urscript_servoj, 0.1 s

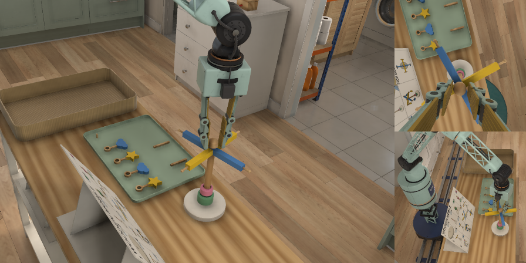R joints 25 39 87 0 53 88, 804 -355 273, 0 0 -100, 93 -38 0, 37. Torso joints 155. Camera 195 -1041 946, 51 64 -58, 82 -57 9
servoj([0.4294, 0.6880, 1.5240, -0.0030, 0.9301, 1.5316])
rq_move(201)
set_torso([0.155])

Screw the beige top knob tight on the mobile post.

servoj([0.4293, 0.6880, 1.5243, -0.0032, 0.9291, 1.1915])
